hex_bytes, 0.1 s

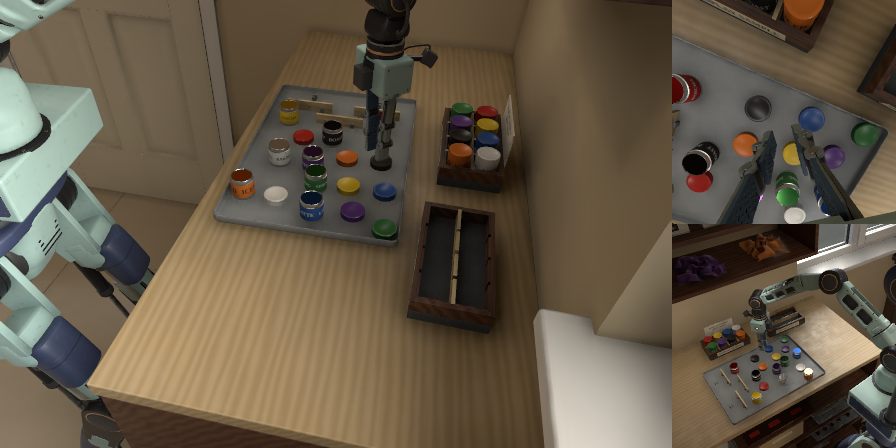R 94 550 805, 1 100 -3, 47 -3 -88, 26. Base. Camera 637, 2 69 73, 100 -3 0

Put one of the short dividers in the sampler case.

7F66E97FB8098008D1CFB800800800
